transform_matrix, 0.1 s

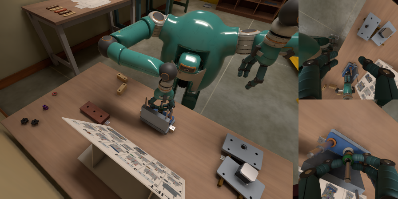R 396 -66 94, 0 -1 -100, -36 93 -1, 18, tips 0 -20 129, 12 16 130, -12 14 130. L 320 224 333, -1 0 -100, 98 21 -1, 50, tips 0 34 146, 12 -33 147, -12 -33 146. Base. Camera 851 4 682, -63 -19 -75, -34 94 6
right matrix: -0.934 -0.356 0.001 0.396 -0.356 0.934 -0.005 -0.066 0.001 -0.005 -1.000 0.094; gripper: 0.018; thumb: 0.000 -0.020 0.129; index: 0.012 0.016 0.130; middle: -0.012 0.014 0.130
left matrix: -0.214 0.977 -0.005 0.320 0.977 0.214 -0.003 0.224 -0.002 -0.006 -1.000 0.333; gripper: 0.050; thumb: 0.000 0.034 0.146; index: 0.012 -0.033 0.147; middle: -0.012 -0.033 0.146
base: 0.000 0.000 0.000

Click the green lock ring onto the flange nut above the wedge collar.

right matrix: -0.934 -0.356 0.002 0.397 -0.356 0.934 -0.005 -0.066 0.000 -0.006 -1.000 0.090; gripper: 0.003; thumb: 0.000 -0.018 0.128; index: 0.012 0.013 0.129; middle: -0.012 0.012 0.129
left matrix: -0.214 0.977 -0.006 0.320 0.977 0.214 -0.003 0.224 -0.002 -0.006 -1.000 0.333; thumb: 0.000 0.033 0.145; middle: -0.012 -0.032 0.146
